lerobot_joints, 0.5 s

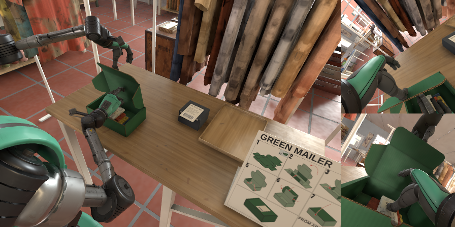R joints 33 14 -66 91 -54 -53 93, 552 78 99, 74 21 -64, 65 2 76, 96, tips 19 -2 124, 25 105 124, 6 114 122, -10 40 66, -21 39 60. L joints 84 28 -69 88 44 -82 56, 623 78 273, 10 1 -100, -99 -3 -10, 68, tips 18 -1 121, 24 -84 125, 6 -84 125, -10 -40 66, -21 -39 60. Torso joints 291. Base. Camera 24 -500 714, 66 35 -66, 52 -85 7
{"right_j1.pos": 32.7, "right_j2.pos": 13.6, "right_j3.pos": -65.8, "right_j4.pos": 90.9, "right_j5.pos": -53.8, "right_j6.pos": -52.9, "right_j7.pos": 93.1, "right_grip.pos": 100, "right_thumb_x.pos": 18.8, "right_thumb_y.pos": -2.4, "right_thumb_z.pos": 123.9, "right_index_x.pos": 24.9, "right_index_y.pos": 105.4, "right_index_z.pos": 124.0, "right_middle_x.pos": 5.7, "right_middle_y.pos": 114.1, "right_middle_z.pos": 122.0, "right_ring_x.pos": -9.7, "right_ring_y.pos": 39.8, "right_ring_z.pos": 65.6, "right_little_x.pos": -21.1, "right_little_y.pos": 39.1, "right_little_z.pos": 59.5, "left_j1.pos": 83.9, "left_j2.pos": 28.3, "left_j3.pos": -68.8, "left_j4.pos": 87.7, "left_j5.pos": 44.1, "left_j6.pos": -81.9, "left_j7.pos": 55.7, "left_grip.pos": 71, "left_thumb_x.pos": 17.7, "left_thumb_y.pos": -1.3, "left_thumb_z.pos": 121.2, "left_index_x.pos": 23.6, "left_index_y.pos": -84.2, "left_index_z.pos": 125.3, "left_middle_x.pos": 6.0, "left_middle_y.pos": -84.3, "left_middle_z.pos": 125.3, "left_ring_x.pos": -9.9, "left_ring_y.pos": -40.1, "left_ring_z.pos": 66.2, "left_little_x.pos": -21.2, "left_little_y.pos": -38.9, "left_little_z.pos": 59.7, "t1.pos": 291.5, "forward.pos": 0.0, "left.pos": 0.0, "turn_left.pos": 0.0}

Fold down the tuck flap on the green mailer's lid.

{"right_j1.pos": 33.7, "right_j2.pos": 13.7, "right_j3.pos": -64.7, "right_j4.pos": 91.9, "right_j5.pos": -49.3, "right_j6.pos": -52.8, "right_j7.pos": 89.4, "right_grip.pos": 96, "right_thumb_x.pos": 14.6, "right_thumb_y.pos": -7.1, "right_thumb_z.pos": 124.6, "right_index_x.pos": 23.8, "right_index_y.pos": 101.5, "right_index_z.pos": 126.1, "right_middle_x.pos": 6.4, "right_middle_y.pos": 101.4, "right_middle_z.pos": 125.8, "right_ring_x.pos": -9.8, "right_ring_y.pos": 39.7, "right_ring_z.pos": 65.6, "right_little_x.pos": -20.8, "right_little_y.pos": 39.1, "right_little_z.pos": 59.6, "left_j1.pos": 78.4, "left_j2.pos": 38.4, "left_j3.pos": -62.9, "left_j4.pos": 86.9, "left_j5.pos": 46.3, "left_j6.pos": -57.9, "left_j7.pos": 53.7, "left_grip.pos": 63, "left_thumb_x.pos": 14.9, "left_thumb_y.pos": -8.8, "left_thumb_z.pos": 123.8, "left_index_x.pos": 23.5, "left_index_y.pos": -84.4, "left_index_z.pos": 125.3, "left_middle_x.pos": 6.0, "left_middle_y.pos": -84.5, "left_middle_z.pos": 125.3, "left_ring_x.pos": -9.9, "left_ring_y.pos": -40.1, "left_ring_z.pos": 66.6, "left_little_x.pos": -20.9, "left_little_y.pos": -38.9, "left_little_z.pos": 59.7, "t1.pos": 291.3, "forward.pos": -0.1, "left.pos": 0.0, "turn_left.pos": 0.0}
